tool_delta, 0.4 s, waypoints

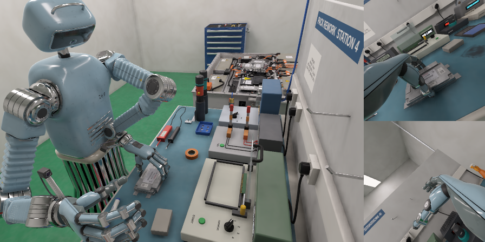R -131 339 298, 86 -14 50, 44 -31 -84, 108, tips 16 23 126, 25 155 127, 7 155 127, -11 156 122, -28 156 103. L -177 652 674, 0 98 -18, -94 7 34, 92, tips 19 -45 131, 25 -154 126, 7 -153 127, -11 -153 122, -28 -156 103. Camera 681, -3 51 86, 100 7 0

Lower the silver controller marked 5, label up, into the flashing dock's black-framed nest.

R500500500 L500499500500500500484t503477498i500512503m500510501r500505501
